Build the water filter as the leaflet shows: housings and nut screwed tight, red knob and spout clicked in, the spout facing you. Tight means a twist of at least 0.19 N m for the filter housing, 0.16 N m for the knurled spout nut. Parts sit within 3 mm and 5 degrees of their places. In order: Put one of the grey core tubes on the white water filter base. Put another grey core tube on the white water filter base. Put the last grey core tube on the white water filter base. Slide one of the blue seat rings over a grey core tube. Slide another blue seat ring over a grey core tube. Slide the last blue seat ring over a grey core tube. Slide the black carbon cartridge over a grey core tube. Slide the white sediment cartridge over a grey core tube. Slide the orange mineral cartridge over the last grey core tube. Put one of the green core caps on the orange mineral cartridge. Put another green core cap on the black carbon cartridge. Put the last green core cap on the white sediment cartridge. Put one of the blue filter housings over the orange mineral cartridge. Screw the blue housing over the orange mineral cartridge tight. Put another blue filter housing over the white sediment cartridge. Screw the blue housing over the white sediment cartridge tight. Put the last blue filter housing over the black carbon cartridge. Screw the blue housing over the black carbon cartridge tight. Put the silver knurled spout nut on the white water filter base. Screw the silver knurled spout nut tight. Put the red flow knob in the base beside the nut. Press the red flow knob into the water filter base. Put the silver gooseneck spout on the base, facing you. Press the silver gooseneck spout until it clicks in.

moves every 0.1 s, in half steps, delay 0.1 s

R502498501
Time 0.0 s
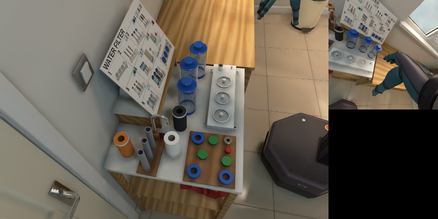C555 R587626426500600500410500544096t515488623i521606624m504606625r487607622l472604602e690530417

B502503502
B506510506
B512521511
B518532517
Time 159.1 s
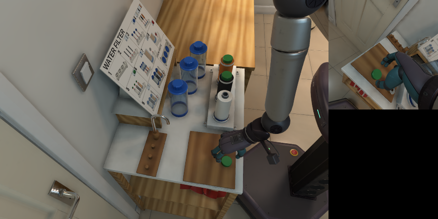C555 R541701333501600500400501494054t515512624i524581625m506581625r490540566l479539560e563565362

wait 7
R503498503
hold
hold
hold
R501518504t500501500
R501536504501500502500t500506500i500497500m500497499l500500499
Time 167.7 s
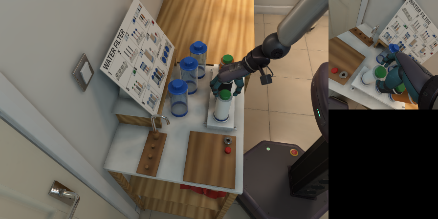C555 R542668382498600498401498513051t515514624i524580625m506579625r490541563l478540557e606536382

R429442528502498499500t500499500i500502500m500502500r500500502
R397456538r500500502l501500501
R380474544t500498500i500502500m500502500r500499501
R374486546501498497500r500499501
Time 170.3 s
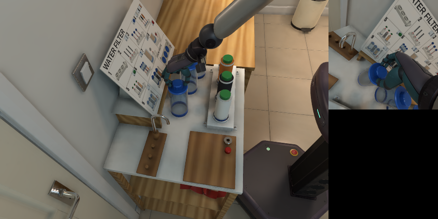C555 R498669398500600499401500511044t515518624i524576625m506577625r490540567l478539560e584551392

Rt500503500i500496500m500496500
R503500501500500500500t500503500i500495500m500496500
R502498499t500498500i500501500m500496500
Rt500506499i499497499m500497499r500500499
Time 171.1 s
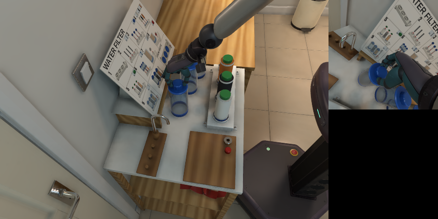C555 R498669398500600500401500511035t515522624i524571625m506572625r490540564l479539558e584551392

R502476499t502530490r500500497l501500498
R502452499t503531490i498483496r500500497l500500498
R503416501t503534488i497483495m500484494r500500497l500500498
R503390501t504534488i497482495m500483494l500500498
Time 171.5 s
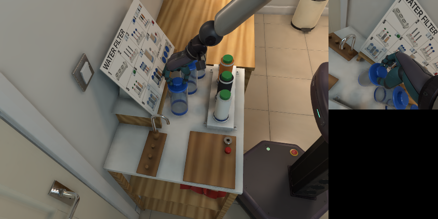C555 R498665398500600500401500511034t515522624i524571625m506572625r490540561l479540555e585549392

R503372501t504538485i497480494m500481493r500501497l500501498
R504366499t505540484i498479494m499480493l500501498
R509366501l500501498
R518368503i498479493r500501498
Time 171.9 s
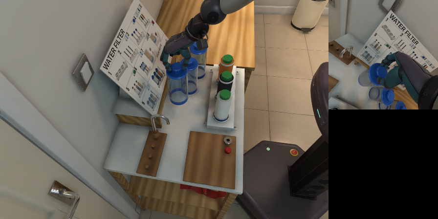C555 R498644398500600500401500511034t515522624i524571625m506572625r490541558l479541552e596542389

R541380503500498500500i497479493l500501499
R569394505500496500500
R599424507500494500500m500480492r499501499
R618448512500494500500
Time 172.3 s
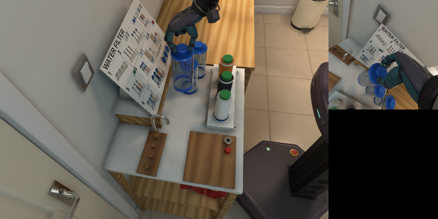C555 R505624398500600500400500510034t515522624i524570625m506572625r490542556l478542551e610536384

R625470522500492500500
R626480532500492500500
R620486551500492500500
R611486568499492498500
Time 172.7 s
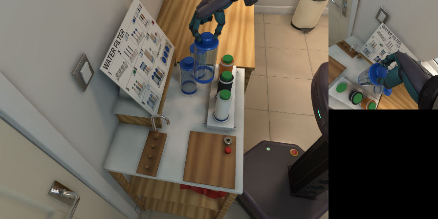C555 R526618402499600500400499506034t515522624i524570625m507572625r490542556l478542551e627531373

R598486586497492499500
R587486598497492499500
R578488601500492500500
R568492596500492500500
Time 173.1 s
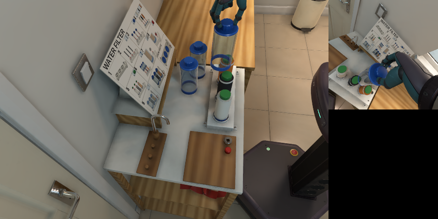C555 R543616416500600499400500501034t515522624i524570625m507572625r490542556l478542551e631530366

R551508572
R532532546
R516560522
R507580508
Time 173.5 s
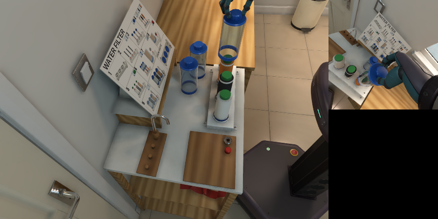C555 R551619428499600499400499498034t515522624i524570625m507572625r490542556l478542551e631530371

R503594501
R502598499
R501598497
R501598497
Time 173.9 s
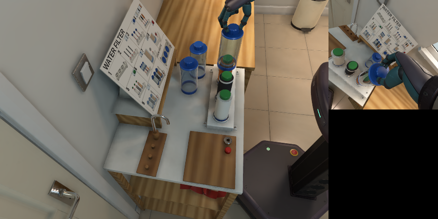C555 R551635429500600499400500498034t515522624i524570625m507572625r490542556l478542551e629532381

R501594497
R502590499
R502574499
R502558499
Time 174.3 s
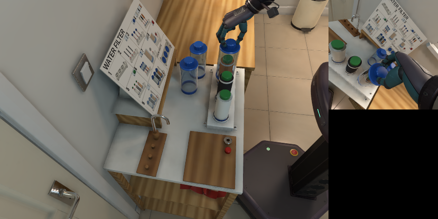C555 R551651429500600499400500498034t515522624i524570625m507572625r490542556l478542551e627536393

R501534497
hold
hold
R502498499
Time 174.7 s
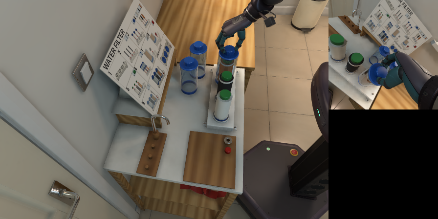C555 R551657429500600499400500498034t515522624i524570625m507572625r490542556l478542551e626539401

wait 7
R501498497
hold
hold
R501500497
R501506496
R501510496499500498500
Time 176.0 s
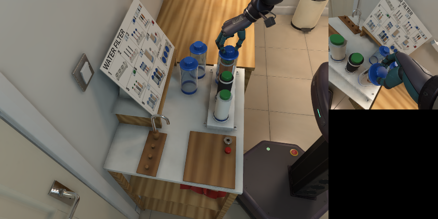C555 R551657429500600499400500498034t515522624i524570625m507572625r490542556l478542551e626539401

R501510496
R501508497
R501504497502500499500
R501504497503500501500
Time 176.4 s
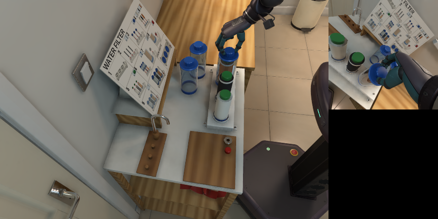C555 R551659428501600499400501498034t515522624i524570625m507571625r490542556l478542551e626540403

hold
hold
hold
hold
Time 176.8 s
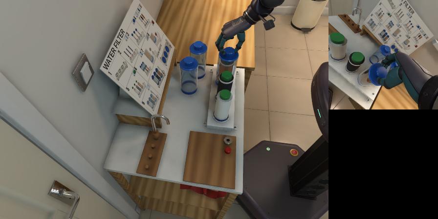C555 R551659428500600500400500498034t515522624i524570625m507571625r490542556l478542551e626540403

Re513506515
Re525512523
Re534516533
Re536518532
Re536518532
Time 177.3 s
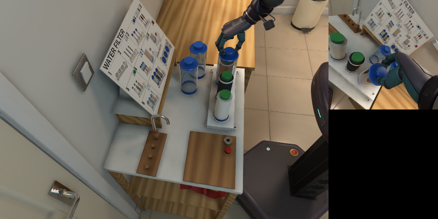C555 R551659428500600500400500498034t515522624i524570625m507571625r490542556l478542551e629541405

Re533520531
Re530518528
hold
hold
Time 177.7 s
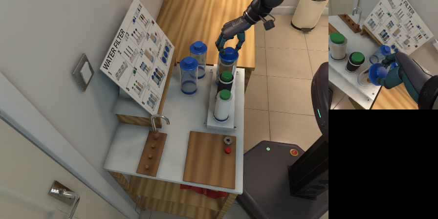C555 R551659428500600500400500498034t515522624i524570625m507571625r490542556l478542551e634544410

hold
hold
R501502497500514500500t505539484i498481494m499482493r500501500
R501502497500530500500t505535487i498483495m499484494
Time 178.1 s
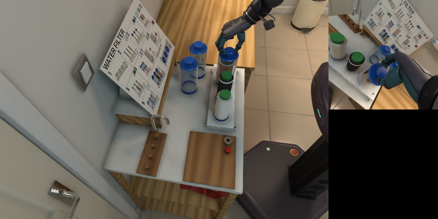C555 R551659428500600500400500498034t515522624i524570625m507571625r490542556l478542551e635544410

R501504497500556500500t504532489i498485496m499485495
R501504497500576500500t504531490m499486495
R501504497500586500500t504529491i498486497
R501504497500584500500i498487497m499487496e414466406
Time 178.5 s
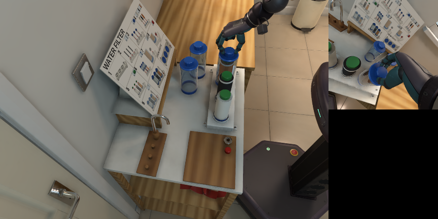C555 R551659428500600500405500531034t515522624i524570625m506572625r490543556l478542551e631540404

R501502497501580502500t504527492e420476413
R502502499502582499500m500488496e429486427
R502500499502584499500t504526492
R502500499502590499500
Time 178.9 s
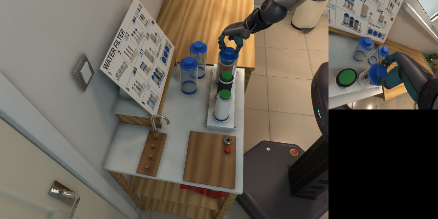C555 R551659428499600500430499571035t515522624i524570625m506572625r490543556l478542551e618535389

R502500499500600500500i498487497
R502500499500614500500
R501500497499622498500i498488497
R503500497499626498500
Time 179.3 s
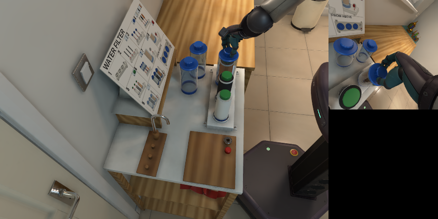C555 R551659428499600501482499598035t516522624i524571625m506572625r490543556l478542551e610536385

R503500497499626498500
R503500497500626500500e431542540
R503500497500626500500
R503500497498624501500t502525493i499487497
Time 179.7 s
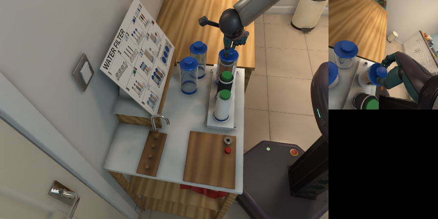C555 R551660428500600501553499585035t516522624i524571625m506572625r490543556l478542551e598542389

R503500497498614501500
R501500497498600501500t501520495i499489497m500491497
R501500497499576498500t500508499i499496499m500496499
R501500497499552498500t500499500i499501500m500501500
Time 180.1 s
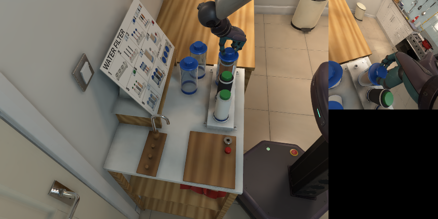C555 R551660428500600501594500534035t516522624i524571625m506572625r490543556l478542551e589549396

R501500497500526500500t500497500i499503500m500503500
Rt500496500i499505500m500505500
R503500497500490500500t499490500i500510500m500510500r500500503l500500502
R502498499500474500500t499492500i500509500m500507500r500499504l501498505
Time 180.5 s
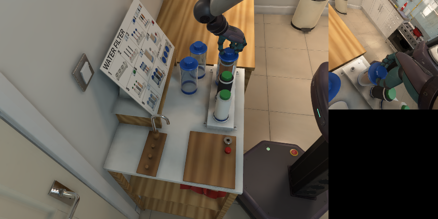C555 R551660428500600501598500518043t516518624i523576625m506576625r490543556l478542551e587551398

R502498499500450500500t499495500i500505500m500504500r500498507l500499503
R503498501500428500500i500501500l501498505
R502500499500402500500t500501500i500499500m500499500r500500503
R502498499500382500500r500500502
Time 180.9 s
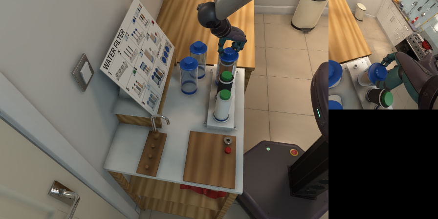C555 R551660428500600500588500547056t515511624i524582625m506582625r490541563l478540556e589549396

R502498499500370500500t500501500i500499500r500500502l500500502
R502498499500364500500
R502498499500364500500
R502498499500364500500r500499501
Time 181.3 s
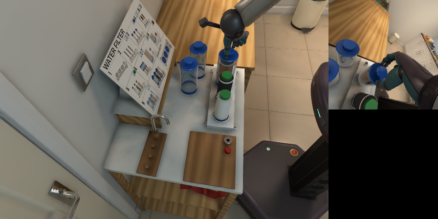C555 R551660428500600500531500595054t515512624i524582625m506581625r490541565l478539559e599542391

R502498499500364500500
R502498499501366502500
R503500497500380500500
R505500496498398501500e554496524
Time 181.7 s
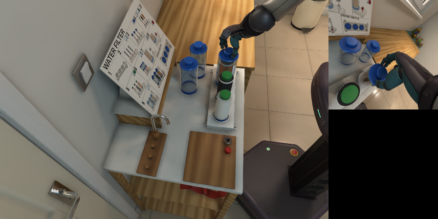C555 R550660428500600501454499589054t515512624i524582626m506581625r490540566l478539559e611536386

R506500498498412501500
R504500501498416501500
R503498503500414500500
R501496504501412502500
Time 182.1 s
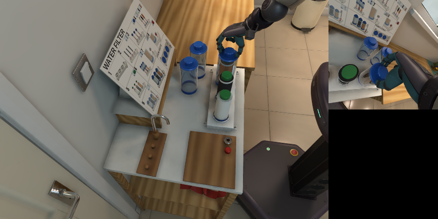C555 R551660427501600500414501551054t515512624i524582626m506581625r490540566l478539559e621536393

R501496504499402503500e571542588
R501496504499388503500
R499498503499374503500
R499498503500368500500
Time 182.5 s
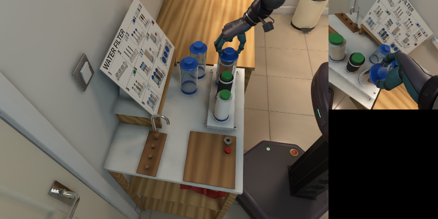C555 R551660428501600501400501493054t515512624i524582626m506581625r490540566l478539559e632542407

R501500502500366500500
R503500501499364498500
R503500501497364499500
R502500499497364499500
